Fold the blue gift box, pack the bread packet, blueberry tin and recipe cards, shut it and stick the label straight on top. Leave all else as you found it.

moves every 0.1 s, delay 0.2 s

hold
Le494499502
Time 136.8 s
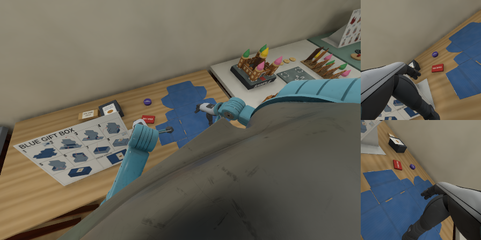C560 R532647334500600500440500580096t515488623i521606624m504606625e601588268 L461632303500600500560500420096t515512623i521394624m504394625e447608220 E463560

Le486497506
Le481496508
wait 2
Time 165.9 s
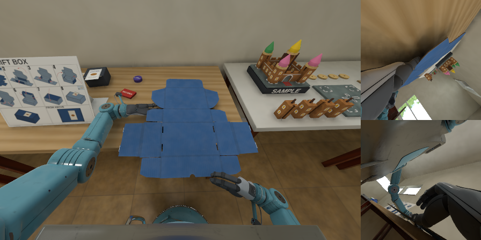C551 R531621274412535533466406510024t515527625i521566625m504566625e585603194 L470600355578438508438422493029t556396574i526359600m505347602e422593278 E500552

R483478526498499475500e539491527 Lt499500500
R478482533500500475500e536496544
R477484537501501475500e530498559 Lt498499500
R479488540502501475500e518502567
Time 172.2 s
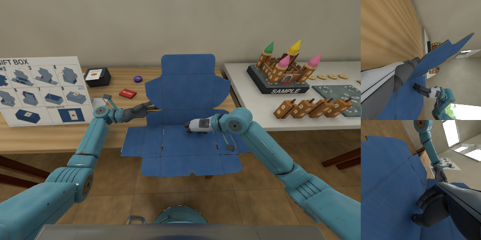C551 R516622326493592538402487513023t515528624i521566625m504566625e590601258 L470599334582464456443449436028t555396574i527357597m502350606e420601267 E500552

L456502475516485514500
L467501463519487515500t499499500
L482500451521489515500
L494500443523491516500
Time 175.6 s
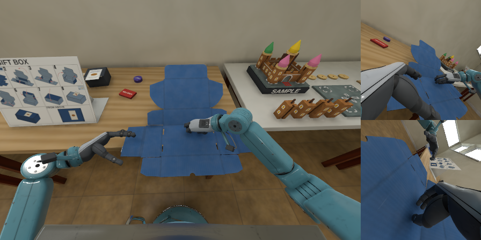C551 R516622326493592538402487513024t514528624i521566625m504566625e590601258 L451604297595528489489496401096t516511623i521400626m504395625e410607209 E500552

L512500486529507511500
L512499486529507511500e518502488
Rt510491502 L513500486529507511500
L514500486530507511500e509498486
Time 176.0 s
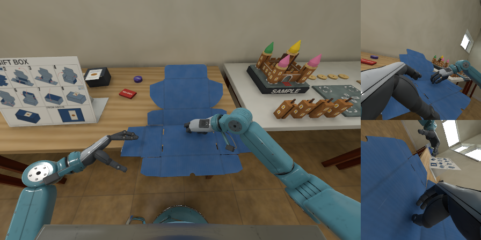C551 R516622326493592538402487513023t514528624i521566625m504566625e590601258 L455604293590542494481527406096t516511623i521400626m504396625e414607205 E500552

R501516499 L513501485530507511500e501494484
L512501485529507511500
L513501485529507510500e503494486
Rt510492502 L513501485530507510500e500493485
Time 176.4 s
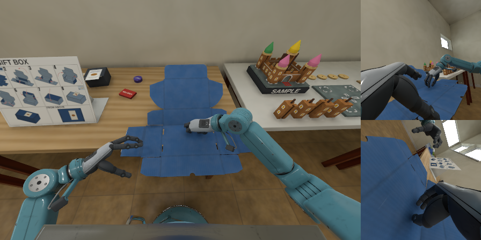C551 R516622326493592538402487513023t514528624i521566625m504566625e590601258 L460604287582556507466560427096t516511623i521400626m504396625e419606199 E500552

L513501485530507511500e500493486
L513503485528506509500e498492486
L514505485526506506500e500492486
L516512485521505497500e502493488
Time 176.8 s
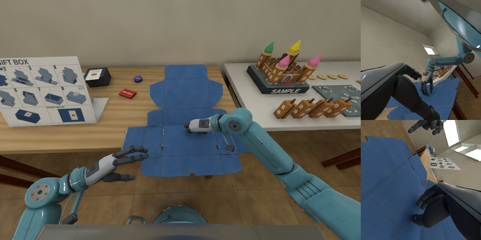C551 R516622326493592538402487513024t514528624i521566625m504566625e590601258 L466605280574561527448578466096t516511623i521400626m504396625e420603191 E500552

L519520485514505486500e506497493
L522527485508504477500e507502500
L524530486505504471500e506508510
L523529493504502473500e507513518
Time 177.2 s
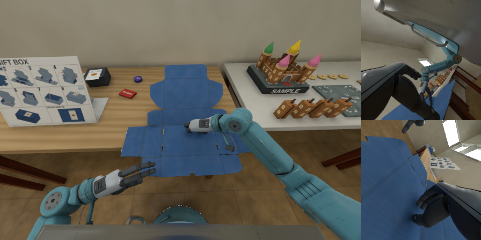C551 R516622326493592538402487513023t514528624i521566625m504566625e590601258 L473610273582544537456589492096t516511623i521400626m504396625e422601188 E500552

L521523505503498478500e512516524
L519514519502494486500e517515523
L517506532501491493500e521513521
L515499535497490501500e517507511
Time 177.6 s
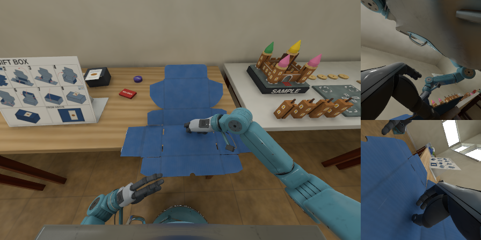C551 R516622326493592538402487513023t514528624i521566625m504566625e590601258 L483619271592510538491600497096t516511623i521400626m504396625e427607196 E500552

L514493529492492508500e511500498
L513488520486495514500e499494487
Rt509492502 L511484514481496519500
L510483512481497519500t499499501
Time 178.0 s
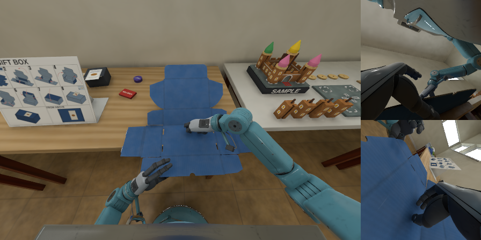C551 R516622326493592538402487513023t514528624i521566625m504566625e590601258 L489618283587512548490599493096t516511623i521400626m504396625e432609199 E500552

L509485512485497516500t499497501
L508489511487497514500
L507491511488497514500t499494502
L505493510490497512500t499494502
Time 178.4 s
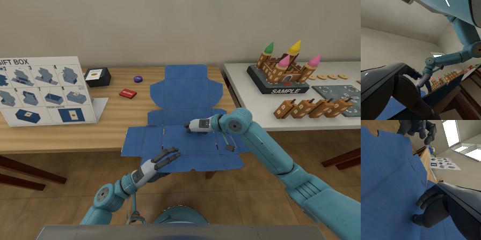C551 R516622326493592538402487513024t514527624i521566625m504566625e590601258 L493613288576548544465587466096t516514622i521400626m504396625e417605197 E500552

L504491509493498509500t498494502e487502519
Rt510493502 L505492509494498508500e517509503
L504495510493497509500t498496501e534512496
L503497510492497509500e539512497
